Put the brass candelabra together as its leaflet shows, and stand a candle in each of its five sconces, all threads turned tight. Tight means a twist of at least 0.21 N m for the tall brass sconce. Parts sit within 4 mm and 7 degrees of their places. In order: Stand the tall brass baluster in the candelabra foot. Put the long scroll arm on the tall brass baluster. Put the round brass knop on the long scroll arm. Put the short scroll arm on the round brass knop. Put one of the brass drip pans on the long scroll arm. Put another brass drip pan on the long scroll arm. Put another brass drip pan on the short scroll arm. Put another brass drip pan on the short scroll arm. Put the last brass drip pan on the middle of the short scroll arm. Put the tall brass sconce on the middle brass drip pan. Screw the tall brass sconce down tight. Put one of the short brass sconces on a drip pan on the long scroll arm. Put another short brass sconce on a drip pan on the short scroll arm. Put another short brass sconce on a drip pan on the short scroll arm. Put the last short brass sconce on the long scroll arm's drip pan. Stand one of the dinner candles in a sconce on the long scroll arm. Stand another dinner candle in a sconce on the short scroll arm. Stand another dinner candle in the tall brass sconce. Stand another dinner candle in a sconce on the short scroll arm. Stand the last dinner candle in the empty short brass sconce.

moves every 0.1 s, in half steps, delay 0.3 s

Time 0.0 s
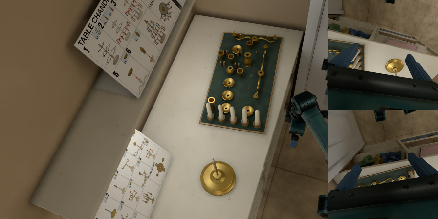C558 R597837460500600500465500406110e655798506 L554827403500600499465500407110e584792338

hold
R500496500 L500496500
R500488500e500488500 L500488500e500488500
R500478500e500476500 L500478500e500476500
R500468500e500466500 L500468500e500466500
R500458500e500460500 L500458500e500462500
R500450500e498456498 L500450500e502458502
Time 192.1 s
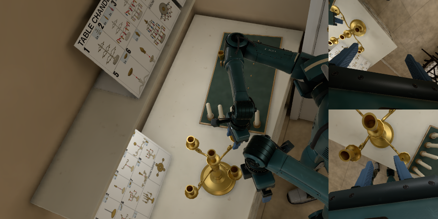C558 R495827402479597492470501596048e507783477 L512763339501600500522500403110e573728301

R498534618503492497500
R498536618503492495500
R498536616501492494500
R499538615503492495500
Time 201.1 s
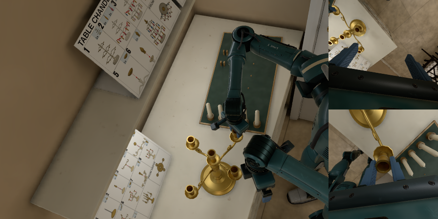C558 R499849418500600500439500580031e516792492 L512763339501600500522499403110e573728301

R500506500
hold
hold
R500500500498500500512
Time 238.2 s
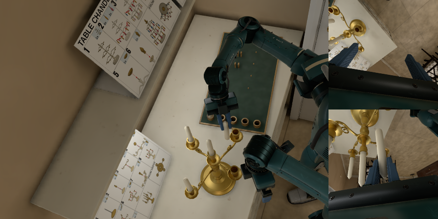C558 R491809405507587451599501517017e518782494 L512763339501600500522499403110e573728301

R507498422498490500500
R504512448498492500500
R502522472
R502516490
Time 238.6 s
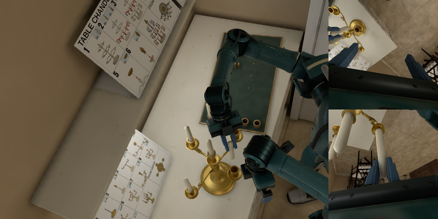C558 R494801381513587452596501528017e507775474 L512763339501600500522499403110e573728301

hold
hold
hold
hold
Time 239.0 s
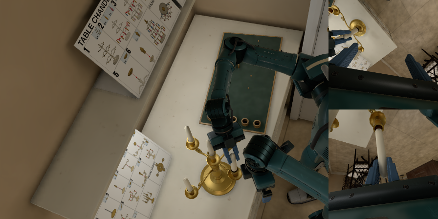C558 R495804371515586452595501532017e505776468 L512763339501600500522499403110e573728301

R500504502502500500500
R500508502504500501500
R500510500
R500510500
R500512500
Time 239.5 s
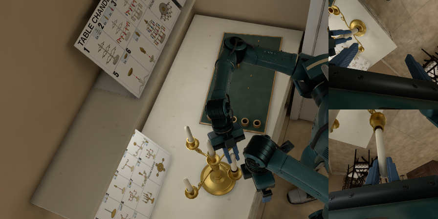C558 R495804371515587452595501532017e505776468 L512763339501600500522500403110e573728301

R498510500
R500510500
R500510500
R500510500
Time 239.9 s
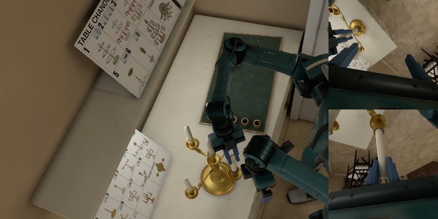C558 R495807371515587453595501532017e504777468 L512763339501600500522500403110e573728301

R500510500
R500510500
R500510500
R500510500
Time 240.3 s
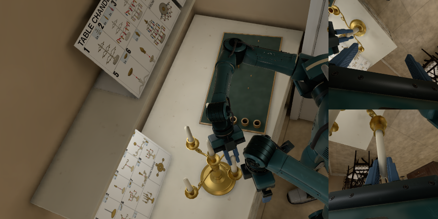C558 R495809371515587453595501532017e504778468 L512763339501600500522500403110e573728301

R500510500
R500510502
R500510502
hold
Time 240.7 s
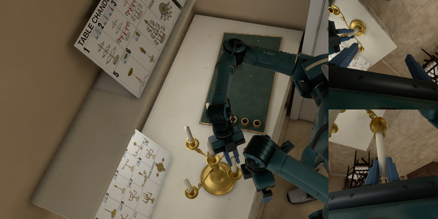C558 R495812371515587453595501532017e504779468 L512763339501600500522500403110e573728301

hold
hold
R500500500500500500513
hold
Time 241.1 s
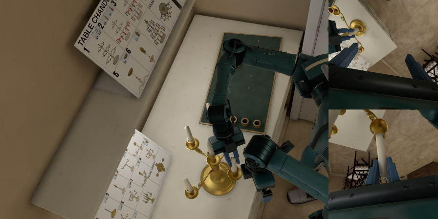C558 R495813371515587453595501532017e504780469 L512763339501600500522500403110e573728301

hold
hold
R497490505
R495472515
R497456524
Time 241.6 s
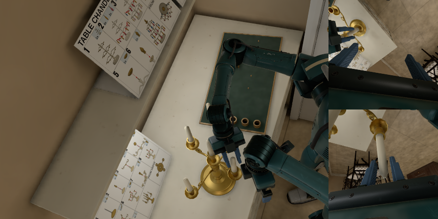C558 R495813371515587453595501532030e504780469 L512763339501600500522500403110e573728301

R501450533
R507462553500502500508
R512488583500504500500
R513512605500506500500
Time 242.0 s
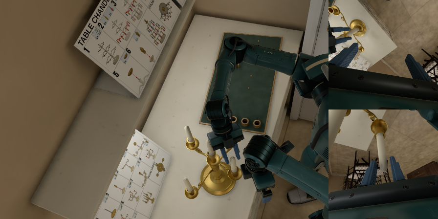C558 R494809373515587453595501532030e505778470 L512763339501600500522500403110e573728301

R511534615500506498500
R505548614500506498500
R498556610500506500500
R492560607500506500500
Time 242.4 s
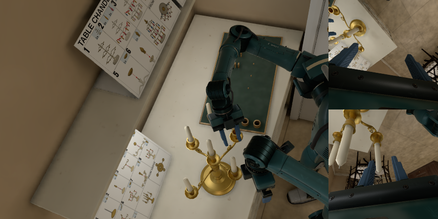C558 R496804391513587453596501529038e512779485 L512763339501600500522500403110e573728301

R488564606500504498500
R483568605500504498500
R477570601500506500500
R472570596502506500500
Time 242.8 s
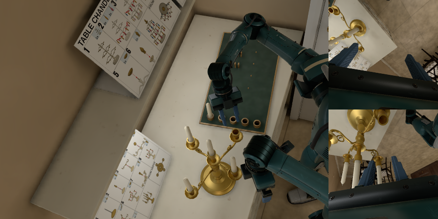C558 R495816415511587452597501524038e528787504 L512763339501600500522500403110e573728301

R466572595502506500500
R463574592500506500500
R458574589500506500500
R454574586502506500500
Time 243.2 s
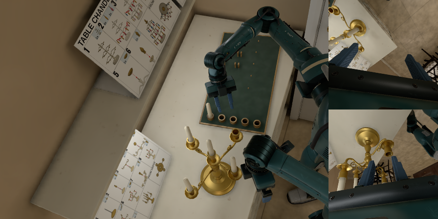C558 R490831438509587451598501520038e542792514 L512763339501600500522500403110e573728301

R451574583502506500500
R451572573500506500500
R456564560e472508488
R464552543502504502500
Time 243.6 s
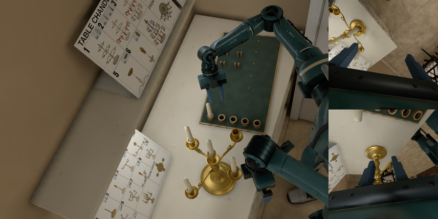C558 R481847458507587451599501516038e546795515 L512763339501600500522500403110e573728301

R473538527
R487524513500502500500
R493508505
R498502500
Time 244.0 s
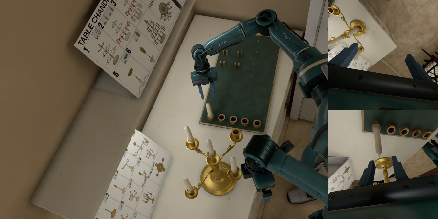C558 R472862472506587451599501513038e541797513 L512763339501600500522499403110e573728301

hold
hold
R502514492
R502532482
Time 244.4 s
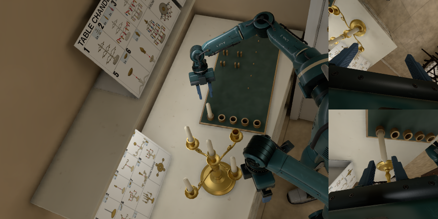C558 R470865474505587450599501512038e539798512 L512763339501600500522500403110e573728301

R503540476
R503540476
R502532480
R502524484
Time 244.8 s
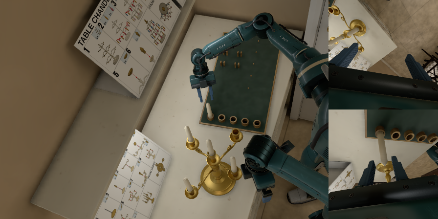C558 R470868472505587451599501512038e538799511 L512763339501600500522500403110e573728301

R500516490
R502514492
R501512494
R501508494
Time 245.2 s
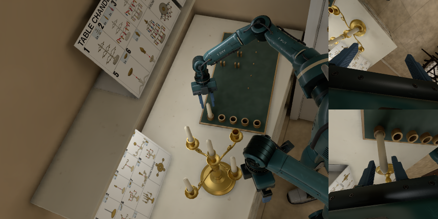C558 R471876467505587451599501512038e536801510 L512763339501600500522500403110e573728301

R498504498
hold
R500500500
R500500500500500500462
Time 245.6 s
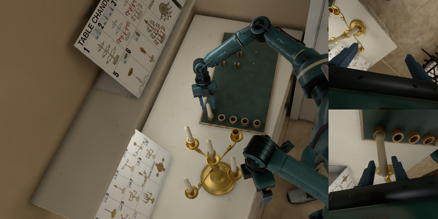C558 R471878466505587451599501512038e536802510 L512763339501600500522499403110e573728301

hold
hold
hold
hold
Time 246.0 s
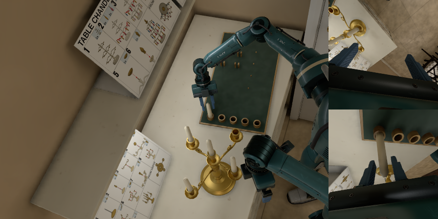C558 R471878466505587451599501512031e536802509 L512763339501600500522500403110e573728301

hold
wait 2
R500478500
R500454498
R504436493
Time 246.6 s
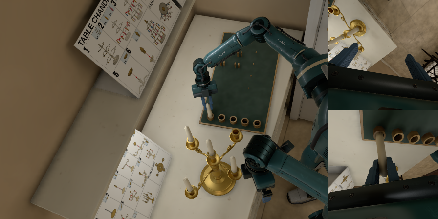C558 R471878466505587451599501512017e536802509 L512763339501600500522500403110e573728301

R510424484
R520412468
R527402451
R534402440
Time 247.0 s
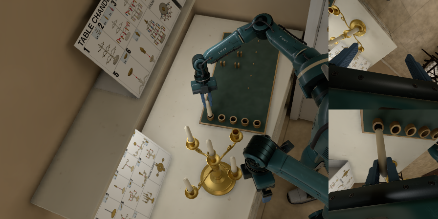C558 R471869465505587451599501512017e538799511 L512763339501600500522499403110e573728301

R537406435
R541410429
R541414427
R542416423e485480493 Le500500502
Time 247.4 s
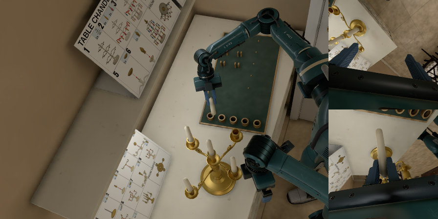C558 R478846453505587451599501512017e542795514 L512763339501600500522499403110e573728301

R544420422
R545426418500500500500
R545438418
R541460427
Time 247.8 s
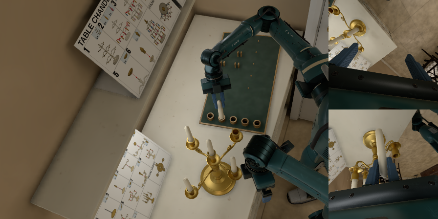C558 R487827437505587451599501512017e541792513 L512763339501600500522499403110e573728301

R534484440
R523508462
R510522482
R503518495
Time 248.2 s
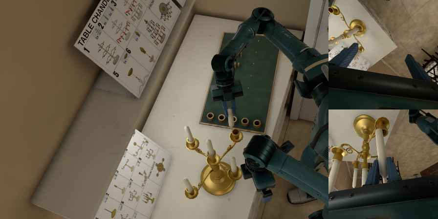C558 R497816420505587451599501512017e534788509 L512763339501600500522499403110e573728301

hold
R500500500
hold
R500500500
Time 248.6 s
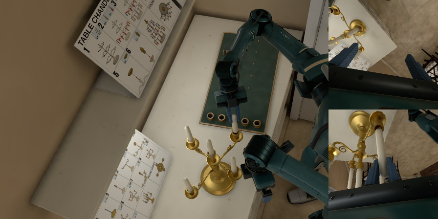C558 R499819416505587450599501512017e532788508 L512763339501600500522499403110e573728301

R500504500
R500508502
R500510502
R500512500
R500510500
R500510500
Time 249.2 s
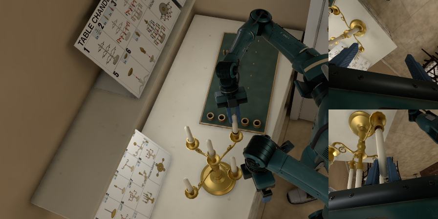C558 R499820416505587450599501512017e533788508 L512763339501600500522500403110e573728301

R500510500
R500510500
R500510500
R500510500
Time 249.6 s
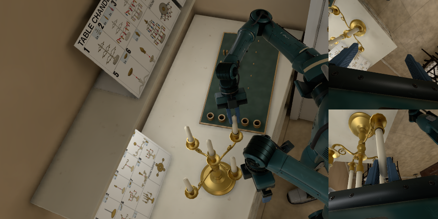C558 R499822417505587450599501512017e533789508 L512763339501600500522500403110e573728301

R500510500
R500510500
R500508500
R500508500
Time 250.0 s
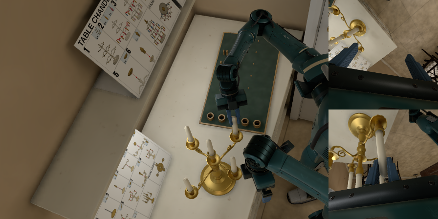C558 R499824417505587450599501512017e533790508 L512763339501600500522500403110e573728301

R502510500
R502510500
R500506500
hold
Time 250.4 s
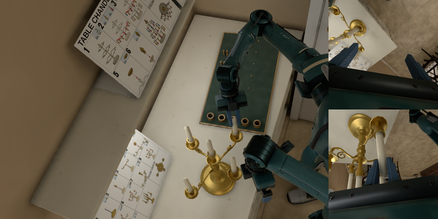C558 R499826416505587450599501512017e533790508 L512763339501600500522500403110e573728301

hold
R500500500500500498513
hold
hold
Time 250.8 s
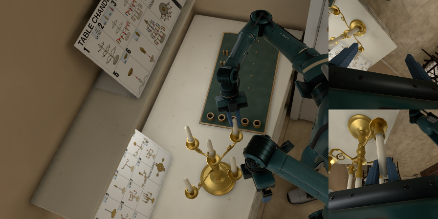C558 R499828417505587450599501512017e533791509 L512763339501600500522500403110e573728301

hold
R500496502
R499480512
R503458525500500500520
